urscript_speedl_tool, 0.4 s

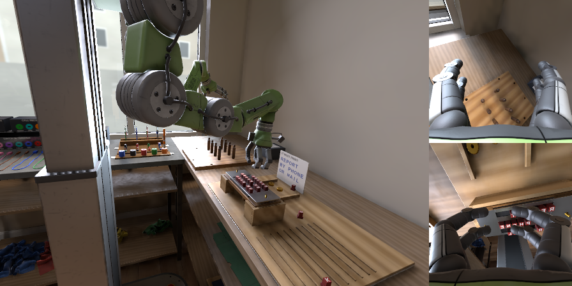R 177 297 733, -10 99 -1, 19 0 -98, 35, tips 18 -26 130, 18 25 131, -18 25 130, -18 -25 130. L 7 74 1281, 36 62 70, 93 -26 -25, 126, tips 18 74 147, 18 -74 147, -18 -74 147, -18 74 147. Base. Camera 425, 1 27 96, 100 -5 0

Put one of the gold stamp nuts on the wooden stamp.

speedl(in_tool([0.076, -0.043, -0.011, 0.28, -0.16, 2.02]), a=5) # right
rq_move(184) # right
set_thumb([0.000, 0.000, 0.000]) # right
set_index([0.000, 0.000, 0.000]) # right
set_middle([0.000, 0.000, 0.000]) # right
set_ring([0.000, 0.000, 0.000]) # right
speedl(in_tool([0.000, 0.000, 0.000, 0.00, 0.00, 0.00]), a=5) # left
rq_move(0) # left
set_thumb([0.000, 0.000, 0.000]) # left
set_index([0.000, 0.000, 0.000]) # left
set_middle([0.000, 0.000, 0.000]) # left
set_ring([0.000, 0.000, 0.000]) # left
set_base([0.000, 0.000, 0.000])
